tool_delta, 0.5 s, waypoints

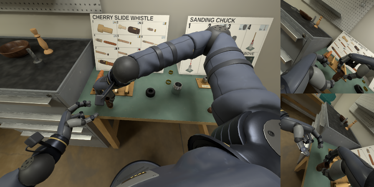R -140 395 282, -1 100 4, -89 -2 45, 18, tips 15 29 124, 24 62 125, 6 63 125, -10 43 56, -22 42 51. L -201 404 233, 72 28 63, 66 0 -75, 52, tips 15 -13 125, 23 -80 125, 6 -80 125, -10 -40 66, -22 -39 60. Base. Camera 1334, 0 79 62, 100 0 0

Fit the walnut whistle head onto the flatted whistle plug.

R499500499497502456485t501512497i499494498m500495498r500500500l501500500 L503495533486500504499t500500500i500500500r500500500l500500499 B500500500
